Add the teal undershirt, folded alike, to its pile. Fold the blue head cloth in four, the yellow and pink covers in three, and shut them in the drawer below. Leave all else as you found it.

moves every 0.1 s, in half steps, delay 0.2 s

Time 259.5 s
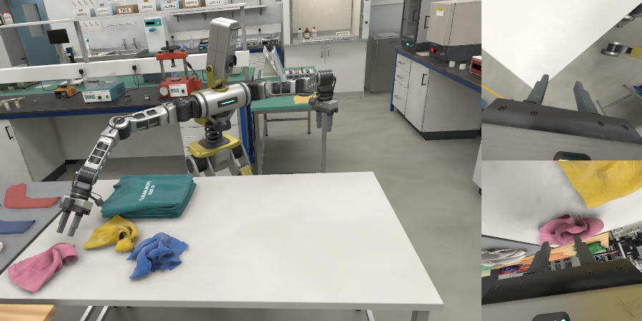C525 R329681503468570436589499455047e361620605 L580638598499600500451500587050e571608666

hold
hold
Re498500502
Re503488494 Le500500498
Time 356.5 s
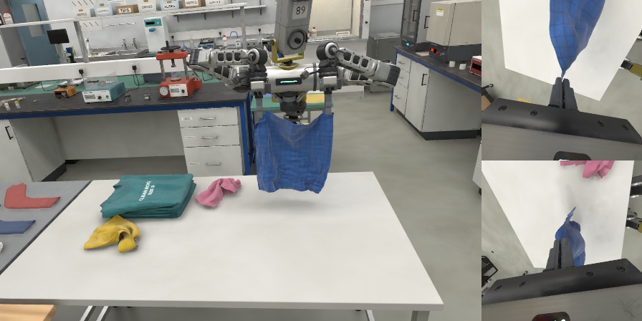C525 R511606556498597475510525596003e456558615 L572606550497597475509525596002e636583586

hold
hold
hold
hold
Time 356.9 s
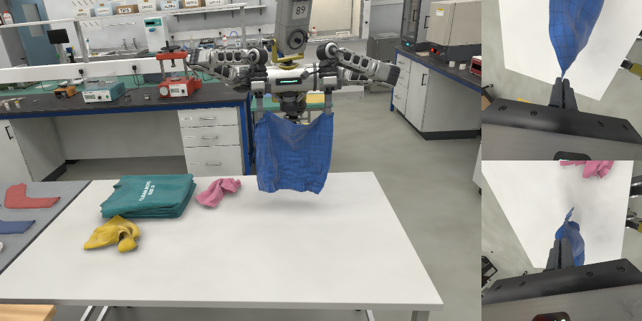C525 R511606556498597475510525596003e456558615 L572606550497597475509525596002e636583586

hold
hold
hold
hold
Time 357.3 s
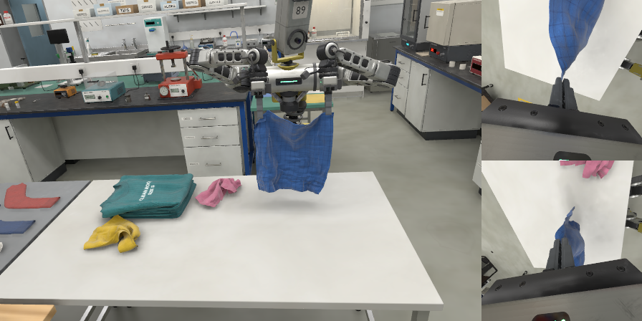C525 R511606556498597475510525596003e456558615 L572606550497597475509525596002e636583586

hold
hold
R509500506498498500500 L509500508498500500500e513492507
R522502512 L521502516498498500500e533480519
R535502519498496500500 L537502528498496502500e547474530
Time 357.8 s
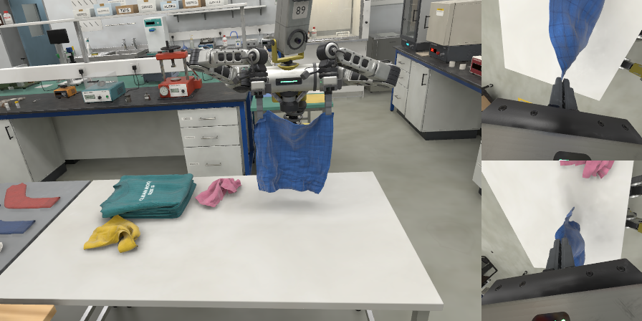C525 R511606556498597475510525596003e456558615 L572606551497597475509526596002e636583586

R544502523498494502500 L546502535498494502500e556476537
R548502526496492501500 L550502538496494499500e557478542
R548504526496494499500 L552504539496494499500e553490541
R548504524496494499500 L550504538498494500500
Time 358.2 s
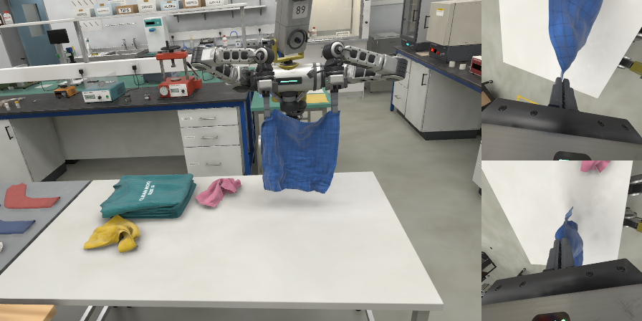C525 R519606561498596473506528596003e458556614 L581607557498596472506528596002e645579591

R548504524496494499500 L550504538498494500500
R548502526496494499500 L550504536496494499500
R548502526496492499500 L550502538496494499500
R548502526496492499500 L550502538498494500500
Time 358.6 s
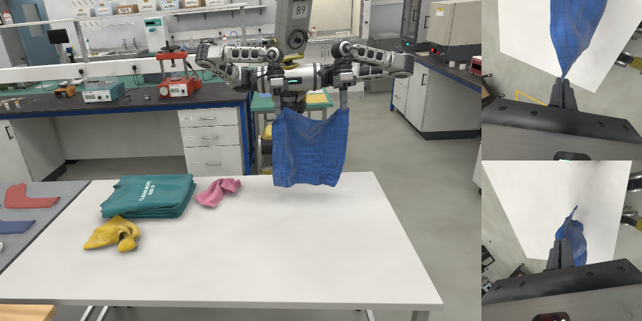C525 R530607566500595469502531595003e463554612 L591608565499595469501531595002e656578600

R546504523498494500500 L550504538498494500500
R543504521498494502500 L545504533496496499500
R539504520 L539502530496496499500
R530502516498496500500 L530502522498496500500
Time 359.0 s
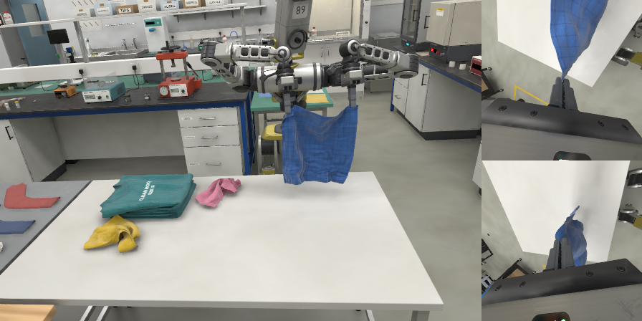C525 R540608571501594467497533594003e469552611 L602608573501594467497533594002e665581610

R518500510 L520500514
R509500504498498500500e507492503 L509500508
hold
hold
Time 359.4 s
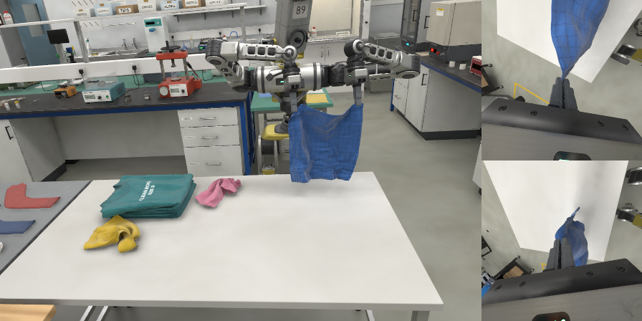C525 R545608574502594466495534594003e474551609 L608608577502594466495534594002e670583617

hold
hold
hold
hold
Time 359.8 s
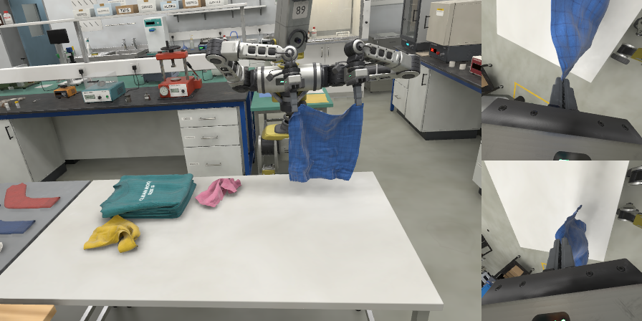C525 R546608574502594465495535594003e475550610 L608609578502594466495534594002e671584617

B500500499
B499500493
B498500484
B497500473
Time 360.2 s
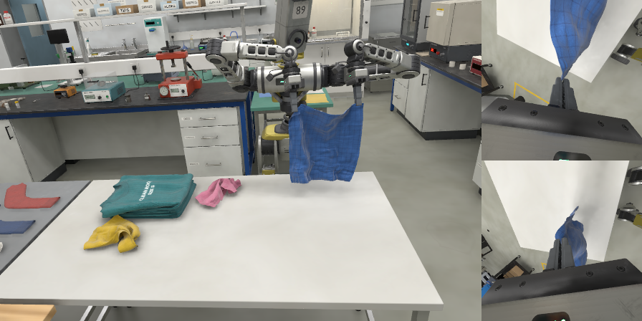C525 R545608574502594465495535594003e475550610 L608609577501594466495534594002e671584617

R498500502 L498500500 B496500463
B495500453
L498500500 B494500445
R498500500 B493501438
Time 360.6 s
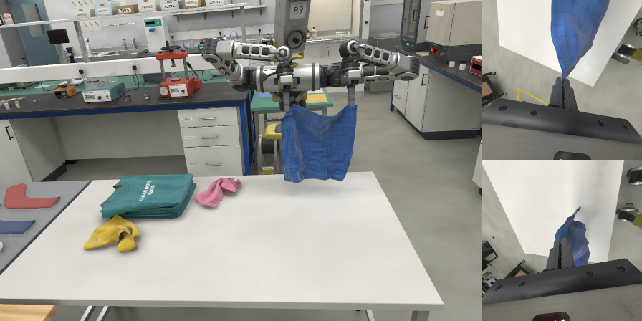C525 R535608577498594465505535594003e468550621 L597609574498594466506534594002e664584606

B492501432
B491501426
R500500502 L498498500 B491500422
B491500420
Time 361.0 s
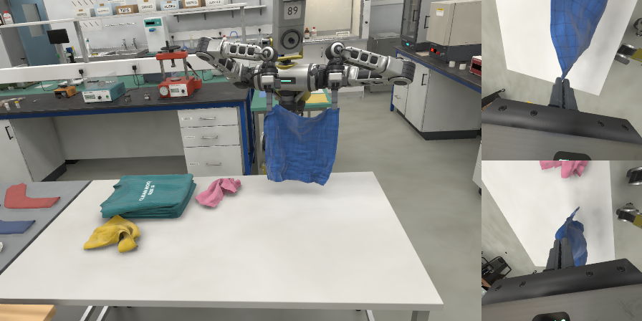C525 R519608584492594466521535591003e462550636 L580609570492594467522534591002e654583593

R500500500500502500500 B491501420
R500498500 B491501420
B491501421
B491500425
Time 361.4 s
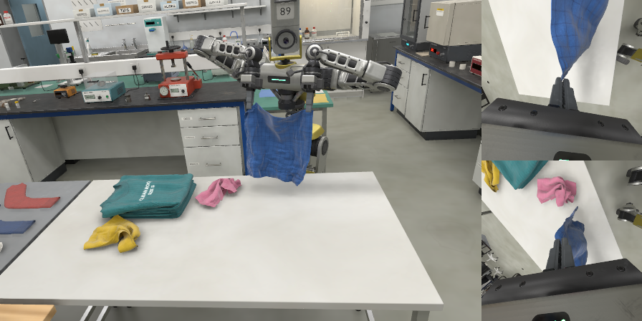C525 R498608601483594470545535582003e457550669 L553608571483594470545534582002e627583571

B492500430
B493500435
B493501442
R500502498 B494501450
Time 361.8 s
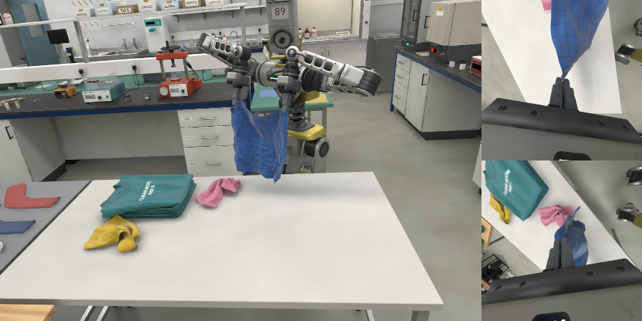C525 R485608618477594474562535571003e459550693 L532608577477594474562534571002e604583561

L502500498 B495500459
B497500468
R500500500 B498500479
L502500500 B499500489
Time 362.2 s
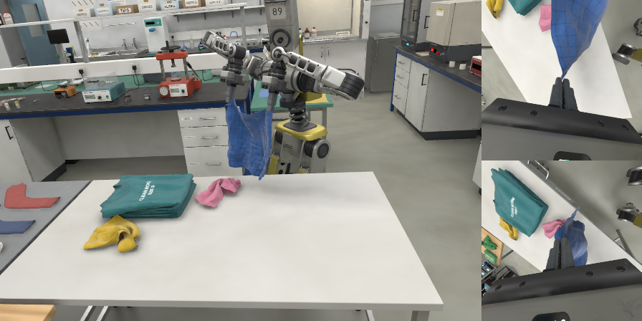C525 R479608628474594477570535563003e462550704 L521608582474594477570534563002e593583558

R503498496 B495500497
L502500498 B484500500
R502498500500498500500 B469500501
R505498505 L506498503 B455500500
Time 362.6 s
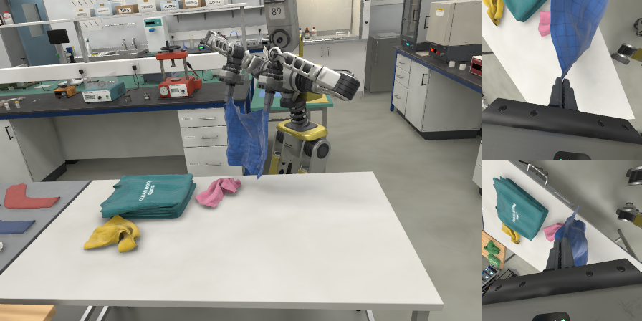C525 R479609631474594478572535561003e464550709 L519609583474594478572534561002e589583557

B446500500
B442500500
B444500500
B451500500
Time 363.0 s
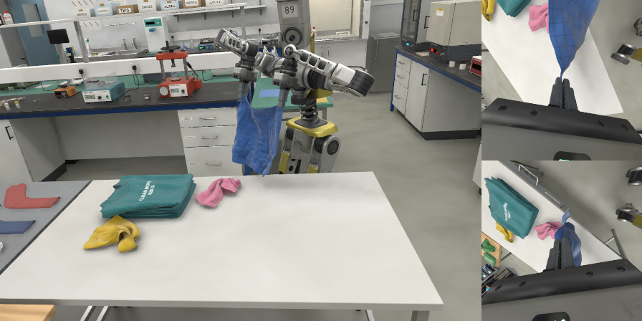C525 R499608643474594477571535561003e484550721 L540609595474594478572534561002e609584569

B462500500
B476500500
R496502497 B490500501
B499500507
